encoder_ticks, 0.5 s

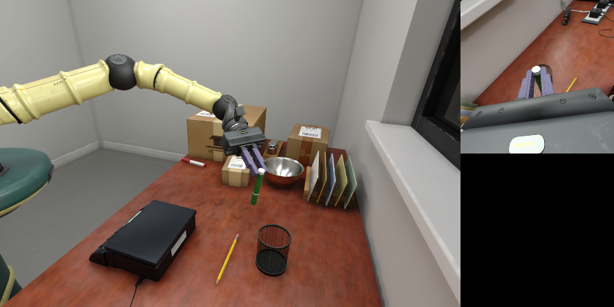R joints -18 71 -56 66 -9 47 91, 692 -254 238, 3 -86 -51, -100 -3 -1, 14. Torso joints 670. Camera 394 -692 527, 40 81 -42, 90 -43 2
1840,2859,1409,2804,1943,2585,3087,14,670

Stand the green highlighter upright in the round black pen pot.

1853,2894,1378,2790,1925,2570,3105,0,670
